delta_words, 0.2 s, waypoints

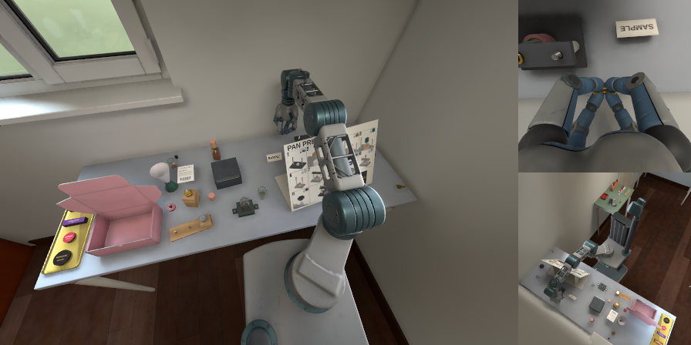R 126 644 724, 0 100 0, -82 0 57, 12, tips 0 -15 157, 15 0 157, 0 15 157, -15 0 157. Base. Head -6 54. Camera 1556, 0 81 58, 100 0 0

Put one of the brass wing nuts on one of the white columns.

R right 6 up 10 near 3 tipnear 1 ccw 10 close 12t500505498i491500496m500491496r509500496 B500500500
